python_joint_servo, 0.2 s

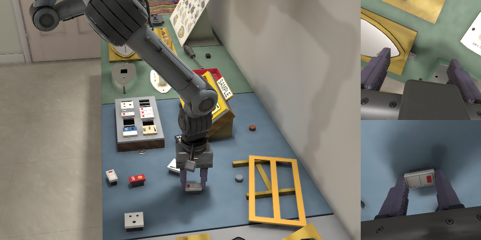R joints 61 75 -112 92 -40 -8 24, 308 -509 31, 0 0 -100, -98 17 0, 43. L joints -25 1 14 131 0 -100 -5, 292 357 151, 10 14 -99, 14 -98 -12, 94. Torso joints 560. Base. Camera 80 -1340 789, 19 82 -54, 97 -23 0
right.servo_j([1.059, 1.309, -1.948, 1.598, -0.699, -0.144, 0.422])
right.gripper.move(0.043)
left.servo_j([-0.437, 0.012, 0.249, 2.287, 0.007, -1.739, -0.091])
left.gripper.move(0.094)
torso.move(0.560)
base.move(0.000, 0.000, 0.000)

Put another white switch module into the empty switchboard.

right.servo_j([1.079, 1.333, -1.935, 1.636, -0.733, -0.156, 0.430])
right.gripper.move(0.031)
